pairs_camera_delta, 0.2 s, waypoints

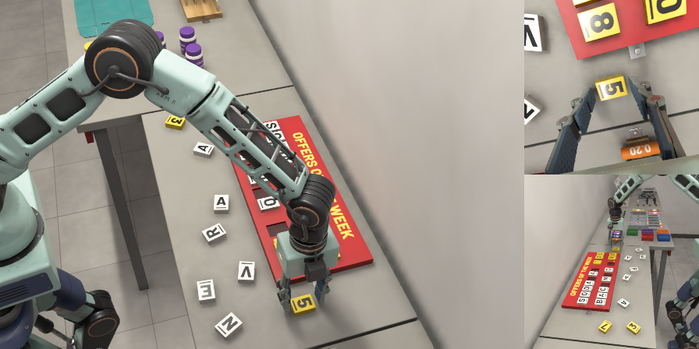R 79 235 1102, 1 69 73, 96 -22 20, 56. Base. Camera 1007, 0 -68 -73

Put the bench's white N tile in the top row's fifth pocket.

position x=-7 y=-16 z=-20 rotation rx=+0.0 ry=-0.7 rz=-0.7 | base forward=+0 left=+0 turn_left=+0.0
